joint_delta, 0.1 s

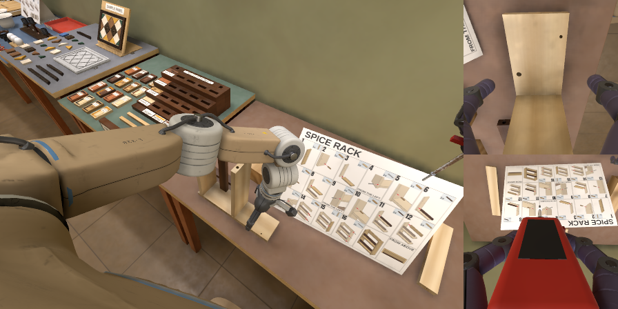R joints 134 9 -109 76 -83 32 70, 462 -151 516, 24 1 -97, 10 99 4, 34, tips 0 -26 145, 0 25 146. L joints 65 -2 -90 43 -76 -25 129, 416 142 79, 2 14 -99, -100 8 0, 100, tips 0 59 146, 0 -58 146. Torso joints 641. Base. Camera 85 40 729, 57 35 -74, 52 -86 0

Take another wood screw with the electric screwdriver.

R511490495478491515483485t500540480i500448465 L487511564513470445489499t500500500i500500500 T481
